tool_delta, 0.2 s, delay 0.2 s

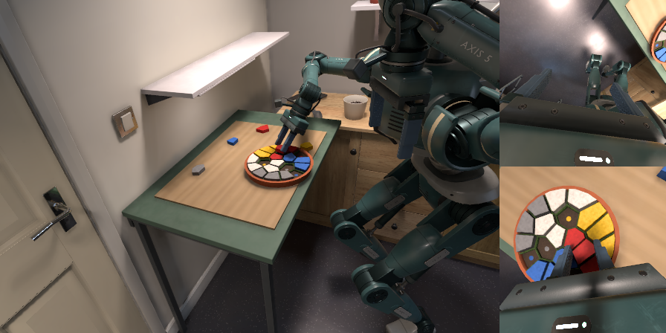R 61 557 955, -51 84 -18, -33 0 94, 40. L 225 279 485, 0 100 0, -6 0 100, 110. Base. Camera 626, -5 55 83, 100 10 0

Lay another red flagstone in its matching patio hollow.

R494499510500500501494 L500500500 B500500500
